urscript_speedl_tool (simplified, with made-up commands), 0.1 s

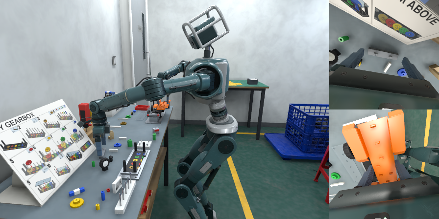R -16 401 1551, 0 100 0, 99 0 -12, 58. L -310 461 948, 0 100 0, -11 0 99, 108. Base. Camera 1298, 0 27 96, 100 1 0

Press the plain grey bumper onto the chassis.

right: speedl(in_tool([0.000, 0.000, 0.000, 0.00, 0.00, 0.00]), a=5)
right: rq_move(143)
left: speedl(in_tool([0.000, 0.000, 0.000, 0.00, 0.00, 0.00]), a=5)
left: rq_move(5)
set_base([0.000, 0.000, 0.00])
